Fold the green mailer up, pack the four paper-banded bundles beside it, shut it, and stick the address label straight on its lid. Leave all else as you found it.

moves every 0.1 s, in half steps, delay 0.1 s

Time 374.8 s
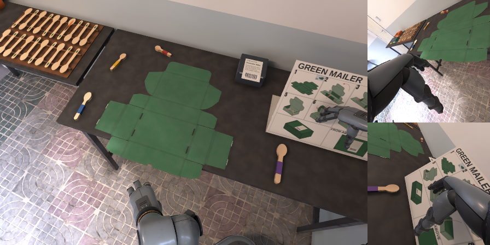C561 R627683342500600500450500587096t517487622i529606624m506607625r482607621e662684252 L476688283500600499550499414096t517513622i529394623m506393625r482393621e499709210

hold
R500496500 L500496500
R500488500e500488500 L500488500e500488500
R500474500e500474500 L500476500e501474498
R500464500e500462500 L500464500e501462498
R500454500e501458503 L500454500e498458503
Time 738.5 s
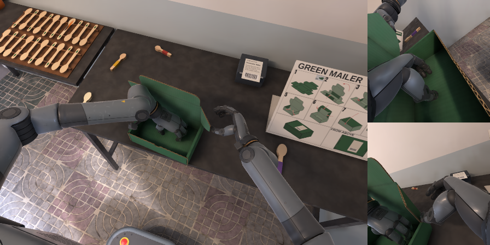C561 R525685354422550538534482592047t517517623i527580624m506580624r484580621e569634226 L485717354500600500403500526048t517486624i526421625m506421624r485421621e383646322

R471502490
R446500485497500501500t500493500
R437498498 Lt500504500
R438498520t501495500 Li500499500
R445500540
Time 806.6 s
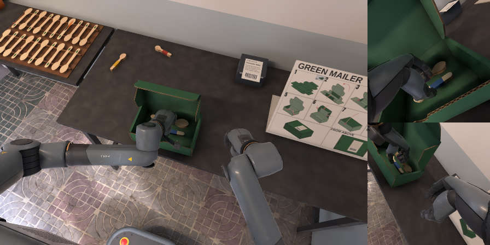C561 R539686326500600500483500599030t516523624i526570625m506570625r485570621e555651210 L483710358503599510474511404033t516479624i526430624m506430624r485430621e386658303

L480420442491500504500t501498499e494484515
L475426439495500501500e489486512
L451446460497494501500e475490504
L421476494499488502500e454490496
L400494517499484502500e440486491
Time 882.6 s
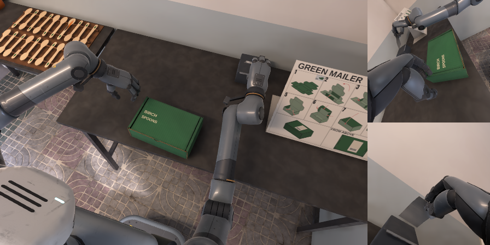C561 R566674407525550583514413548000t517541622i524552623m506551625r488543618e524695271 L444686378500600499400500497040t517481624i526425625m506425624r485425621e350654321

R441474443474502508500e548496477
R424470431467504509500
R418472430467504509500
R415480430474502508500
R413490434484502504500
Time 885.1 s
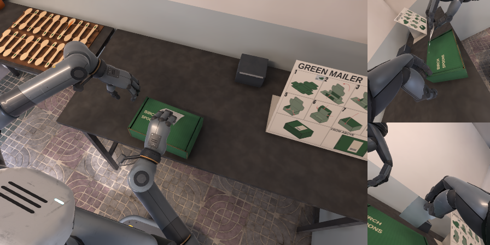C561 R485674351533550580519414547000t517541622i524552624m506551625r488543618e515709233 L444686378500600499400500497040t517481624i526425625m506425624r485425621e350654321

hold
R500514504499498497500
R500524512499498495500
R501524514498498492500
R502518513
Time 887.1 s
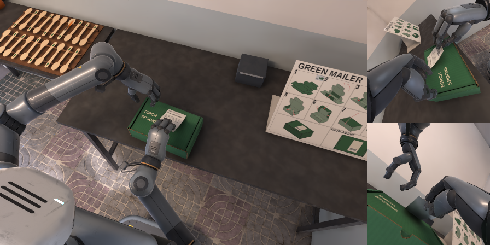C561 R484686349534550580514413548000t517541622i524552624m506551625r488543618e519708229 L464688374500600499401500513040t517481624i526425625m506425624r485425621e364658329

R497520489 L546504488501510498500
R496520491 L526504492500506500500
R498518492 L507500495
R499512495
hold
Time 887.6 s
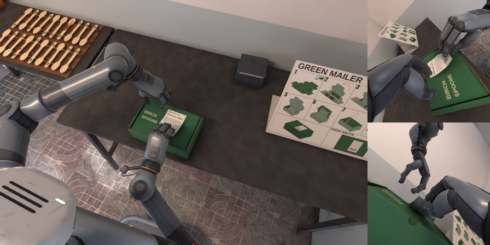C561 R483691348534550580514414548000t517541622i524552624m506551625r488543618e519708227 L472689373499600500402499519040t517481624i526425625m506424624r485425621e372659333

hold
hold
Rt506528486
hold
Rm500482488 L501500498
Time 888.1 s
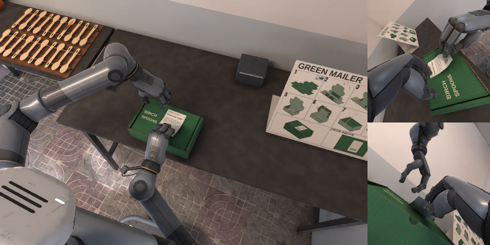C561 R483691348534550580514414548000t517541622i524552624m506551625r488543618e520708227 L471688373500600500402500519040t517481624i526425625m506424624r485425621e372659333

hold
hold
hold
L536508493502500497500t500497500i500503500m500502500r500503500
L572520486504500493500t500495500i500505500m500505500r500505500
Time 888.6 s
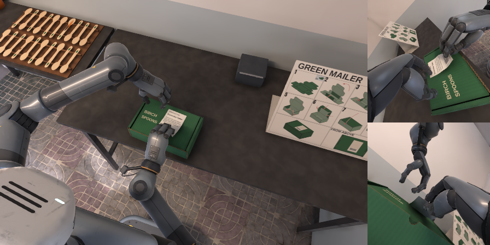C561 R483691348534550580514414548000t517541622i524552624m506550624r488543618e520708227 L472689373500600500402500519040t517481624i526425625m506425624r485425621e372659333

L583526483504500493500t500495500i500505500
L576528484t500495500i500505500m500505500r500505500
L559528486504500498500t500500499i500501500m500499500
L544528488t501492498i500505499m500502499
L524528491t500499500i500502500m500502500
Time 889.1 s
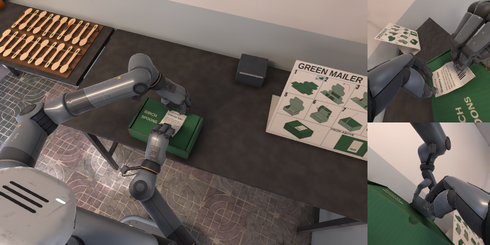C561 R483691348534550579514414548000t517541622i524552624m506550624r488543618e519708227 L493696370504600503402503519027t517474623i525432624m506429624r486432621e387663335

L510526494t500496500i500503500m500502500
L502516497t501487497i499508498m500504499
Lt501478493i499513496m500506498
R499502497500498500500 L499512497t501483495i499508498m500505499
Lt499513503i501491502m500498501
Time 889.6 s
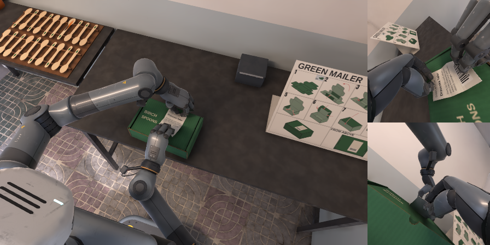C561 R483691348534550580514413548000t517541622i524552624m506550624r488543618e520708227 L494699369504600503402503519002t518458619i524443622m506436623r486432621e388665335

Lt499518506i501487504
Li501484504m500497502
R499500497 Lt499513503i501490502m500499501
Rt504527487m500485491 Lt499512502i501493501
Rt502514495i499491496m500492495 Lt499513502
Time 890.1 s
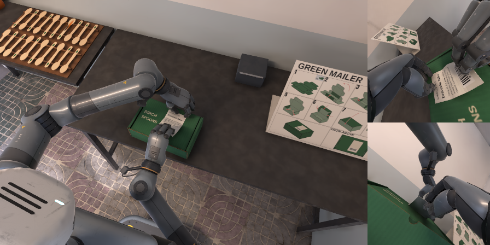C561 R483691348534550580514414548000t517541622i524552624m506550624r488543618e520708227 L495699369505600503402504520019t518467622i526430625m506433625r486432621e388665335

Rt500499500i500501500m500499500 Lt498514502i500499500
Rm500501500r500501500 Lt498514502i500505499
Rt500498500i500502500m500502500r500502500 Lt498514502
Ri500502500r500503500 Lt499513502i500504499
Rt500497500i500503500m500503500r500504500 Li500502500
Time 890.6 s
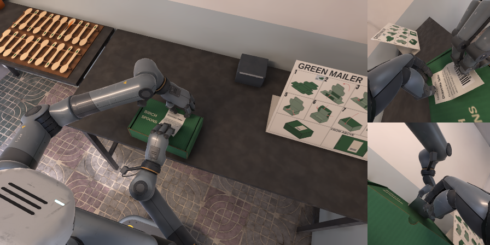C561 R483691348534550580514414548000t517538622i524554624m506552625r488544618e520708227 L495698369504600503402504520025t517473623i525431625m506433625r486432621e388664335

Rt500490501i501509501m500512500r499511501 Lt500506501
Rt499487501i501509501m500512500r499516502 Lt500497499i500503499m500502499
Rt499488501 Lt501491498i500505499m500503499
Rt499491500i500503500r499510502 Lt500500501i500499500m500499500
Lm500499500
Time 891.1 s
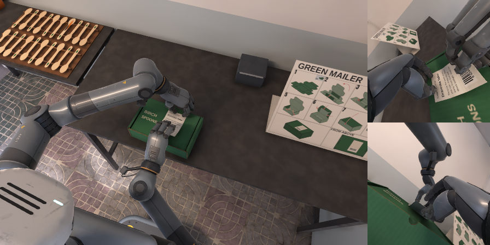C561 R483691348534550580514414548023t517525624i525564625m506565625r486561620e520708227 L494699369504600504402503519019t517471622i525436624m506435624r486432621e388664335

Ri500501500 Lt500504502i500497501
Rt499500500
Rt499501500r500501500 Lt499504500
Rt499502500 Lt499504500
R501504498t499503500
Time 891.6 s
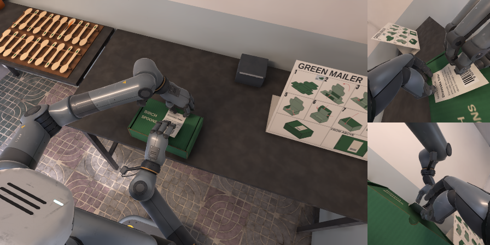C561 R483691348534550580514413548026t517522623i525565625m506565625r486565621e520708227 L494698369504600504402503519023t517472623i525432625m506433624r486432621e388664335

R498504487t499503500
R492502470t499503500 Lt500504501
R486496453 Lt499504501
R487492439t500503500
R491502447497492501500 L497514498498500499500t498502501
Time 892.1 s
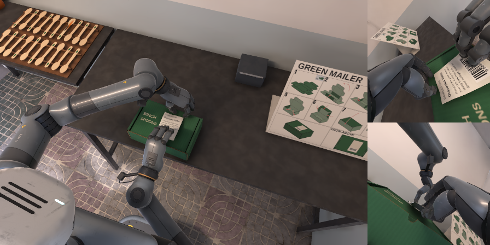C561 R481690341534550580514413548022t516526623i525565625m506565625r486565621e520707223 L494698369504600503402503519025t518474624i525432625m506433624r486432621e388664335

R495514465495478501500
R493522475495470501500
R495522476494466503500
R495522476492466502500 Lt498502500
R495522476492466502500t500499500
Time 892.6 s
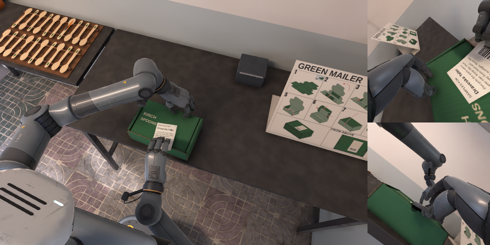C561 R478693332513554583503416554020t516528624i525565625m506565625r486565621e532701213 L494698369504600503402503519025t517474624i525432625m506433624r486432621e388664335

R494524478494466503500e567462511
R496522479494466503500e566458517
R493522475494466503500t501499500e559456518 L497514501
R495522476494468503500e554456522
R497528482492470502500
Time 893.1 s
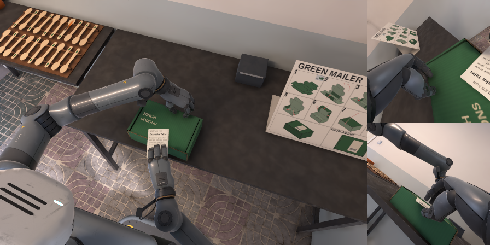C561 R475698326486559580487419557021t517527624i525565625m506565625r486565621e550689211 L494698369504600503402503519025t517474624i525432625m506433624r486432621e388664335

R498534487494472503500
R502546497495482501500
R507560508
R509558517
R510544519t501499500
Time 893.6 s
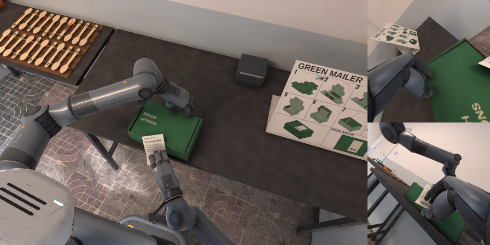C561 R474710325472562574478421558021t517527624i525565625m506565625r486565621e558681215 L494698369504600503402503519025t517474624i525432625m506433624r486432621e388664335

R507524516 Lt499501500
R503510506
hold
R503504499t499501500
hold
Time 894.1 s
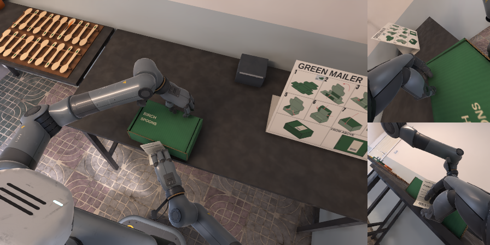C561 R475713328472562574478421558022t518526624i525565625m506565625r486565621e558682219 L494698369504600503402503519024t517474623i525432625m506433624r486432621e388664335

hold
hold
hold
R501504503t499502500 Lt498501501
hold
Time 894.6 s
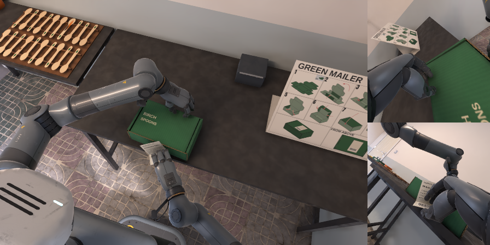C561 R475714328472562574478421558022t517526624i525565625m506565625r486565621e558682219 L494698369504600503402503519024t517474623i525432625m506433624r486432621e388664335

R502504501t498502499
hold
hold
Rr500500501
Lt499501500
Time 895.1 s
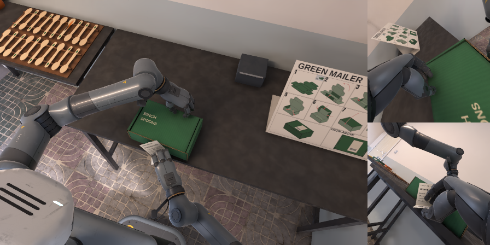C561 R476714328472562574478421558021t516527623i525565625m506565625r486565621e558682219 L494698369504600503402503519024t516473624i525432625m506433624r486432621e388664335

hold
Rt500501500r500501500 Lt500502500
hold
Rm500499500r500499500
Rt500499500i500495500m500495500
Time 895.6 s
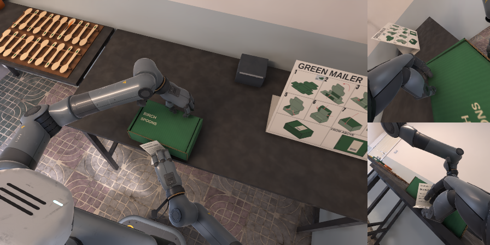C561 R476714328472562574478421558021t516527623i525565625m506565625r486565621e558682219 L494698369504600503402503519024t517474623i525432625m506433624r486432621e388664335

hold
Ri500495500m500495500
Ri500495500m500495500r500501500
Ri500495500m500495500
Ri499494500m500494500
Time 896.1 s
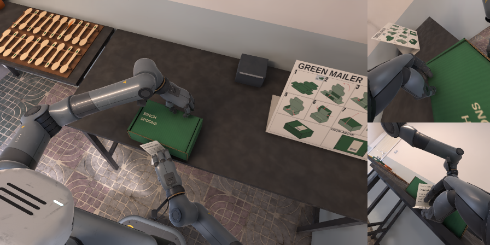C561 R476714328472562574478421558015t516526623i524558625m506558625r486564621e558682219 L494698369504600503402503519024t517474623i525432625m506433624r486432621e388664335

Ri499494500m500494500 Lt500501501
Rt501507499i500497499m500499499r500499500
Rt502514497i500495497m500499498
Rt501515497i500496497m500499498r500498499
Rt500509498i500497499m500497499
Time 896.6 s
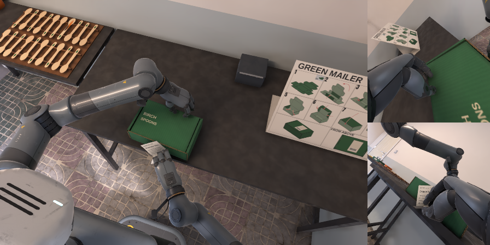C561 R475714328472562574478421558002t518533622i524550623m506554624r486563621e558682219 L494698369504600503402503519024t517473624i525432625m506433624r486432621e388664335

Rt499506498i500496499m500494498r500499500
Rt500507498i499494498 Lt500502500
Rt500510496i499492496m500494497r500499500
Rt501513495r500498500
Rt501514495i499492496m500494497e492512509
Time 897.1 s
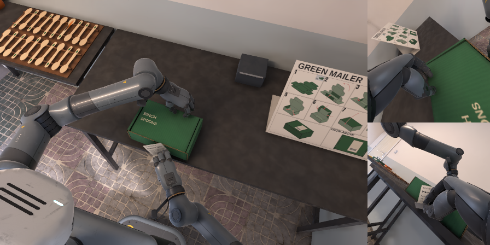C561 R476714328472562574478421558000t518537621i524548623m506551624r486561620e558682219 L494698369504600503402503519024t517473624i525432625m506433624r486432621e388664335

R500504500500498500500t501511497i499492497e478524490
Rm500494498r500499500e466532478
R500504500t500510497m500495498e464532479
Rt501512496i499491496m500495498r500499500e465530485
R500500496t501517494i499489495m500494497r500498500
